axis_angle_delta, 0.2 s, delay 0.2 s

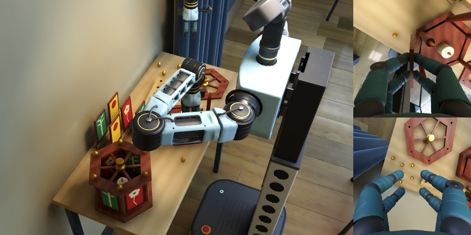R 443 -323 244, 0 0 -100, -43 90 0, 28, tips 19 -22 131, 19 22 131, -19 21 131, -19 -22 131. L 273 95 188, 0 1 -100, 54 -84 -1, 0, tips 18 6 130, 19 -8 131, -19 -8 130, -19 7 130. Base. Camera -65 1085 1285, 25 -64 -73, -92 -39 2

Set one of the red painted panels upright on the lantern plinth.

right position: 0.0 0.1 0.1; rotation: -0.38 -0.63 -0.67 0.1; gripper: 2.8; thumb: 0.0 0.0 0.1; index: 0.0 0.0 0.0; middle: 0.0 0.0 0.0; ring: 0.0 0.0 0.0
left position: -0.5 -0.7 -0.8; rotation: -0.30 0.11 -0.95 1.5; gripper: 0.1; thumb: 0.0 -3.1 -2.2; index: 0.0 4.5 -4.3; middle: 0.0 4.2 -4.0; ring: 0.0 -4.3 -4.1
base: 0.0 0.0 0.0
